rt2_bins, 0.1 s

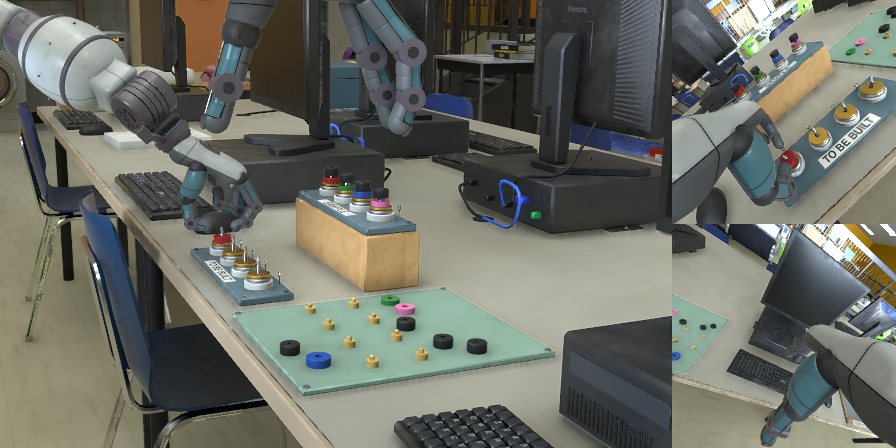R 585 -420 342, 0 0 -100, 100 0 0, 119, tips 21 -14 152, 30 130 154, 6 130 155. L 580 415 41, 3 1 -100, -100 4 -3, 16, tips 25 -33 133, 26 -82 136, 9 -55 79. Base. Camera 459 -1159 428, 19 95 -23, 98 -20 1

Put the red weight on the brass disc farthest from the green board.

0 128 128 128 128 128 128 0 128 128 128 128 128 128 128 128 128 130 120 137 128 128 128 215 128 128 128 128 128 128 128 129 132 128 128 128
